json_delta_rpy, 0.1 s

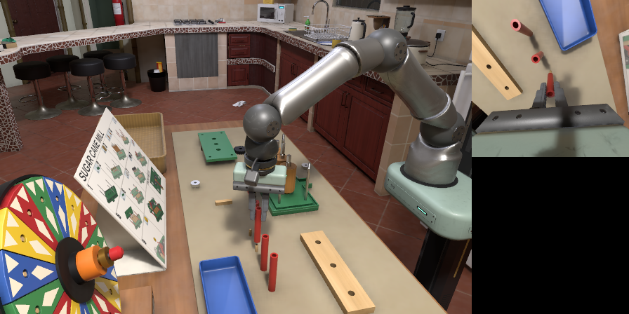R 654 179 121, 0 0 -100, 92 -38 0, 14. Base. Camera 848 803 592, -20 -87 -45, -98 22 1

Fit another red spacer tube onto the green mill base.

{"arm": {"position": {"x": -5.7, "y": -11.1, "z": 15.7}, "grip": 0.00}}
